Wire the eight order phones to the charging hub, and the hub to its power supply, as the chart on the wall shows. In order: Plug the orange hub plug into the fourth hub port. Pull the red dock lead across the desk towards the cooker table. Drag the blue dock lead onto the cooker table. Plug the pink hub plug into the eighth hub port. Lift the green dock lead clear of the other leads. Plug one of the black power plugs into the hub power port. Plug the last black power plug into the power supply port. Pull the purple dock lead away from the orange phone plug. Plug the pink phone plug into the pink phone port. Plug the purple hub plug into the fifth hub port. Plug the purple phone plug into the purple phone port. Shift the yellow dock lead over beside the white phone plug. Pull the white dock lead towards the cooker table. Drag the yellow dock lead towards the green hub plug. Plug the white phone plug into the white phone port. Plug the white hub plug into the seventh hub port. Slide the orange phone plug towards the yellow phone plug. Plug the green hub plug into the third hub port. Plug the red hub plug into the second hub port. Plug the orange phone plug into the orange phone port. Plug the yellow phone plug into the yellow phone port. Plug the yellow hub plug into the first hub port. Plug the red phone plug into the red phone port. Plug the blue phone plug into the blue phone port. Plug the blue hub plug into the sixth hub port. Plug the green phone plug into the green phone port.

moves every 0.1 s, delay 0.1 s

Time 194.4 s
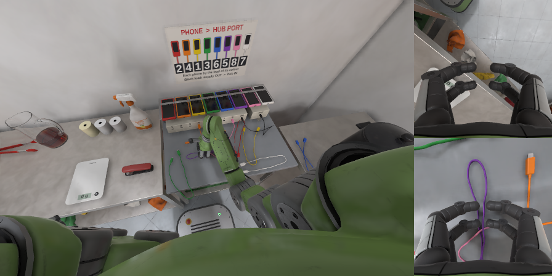C558 R494683338477597496484500599010t518487630i518513630m482513630r482487630e539643274 L359660239500600500446500416021t518518631i518482630m482481630r482519631e434615235

R501504499t500503501i500497501m500496501r500503501
Rt500503501i500497502r500503502
R501500500t500504501i500496501m500496501r500504501
Rt500504500i500495500m500495500r500505500
Rt500504500i500495500m500495500r500505500
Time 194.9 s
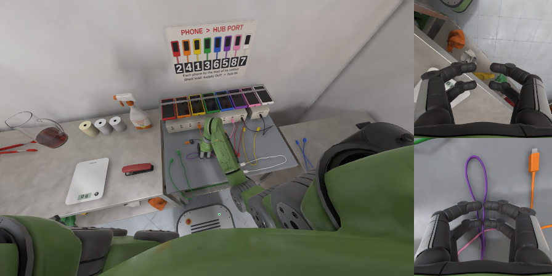C558 R495685338477597496484500599000t518493631i518508631m482508631r482492631e540644273 L359660239500600500446500416021t518518631i518482630m482481630r482519631e434615235

Rt500505500i500495500m500494500r500506500
R501499499t500505499i500494499m500494499r500501499
R501495499500500499500t500506498i500493498m500498498
R502489499500500498500t500511492i500483488m500483488r500518488
R503481499501499496500t500519483i500471474m500472475r500530475
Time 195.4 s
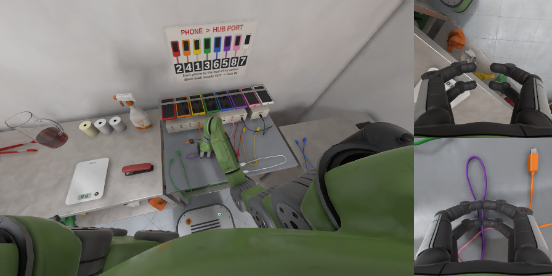C558 R495683338478597496484500599000t518495632i518507633m482506632r482491632e540644273 L359660239500600500446500416021t518518631i518482630m482481630r482519631e434616235

R504476498501499495500t500524475i500465462m500465463r500536463
R503473498501499495500i500465463r500536464
R503475498500499495500t501524476m500466464
R502485499t502523478i500466465
R501494500500500499500t502523479
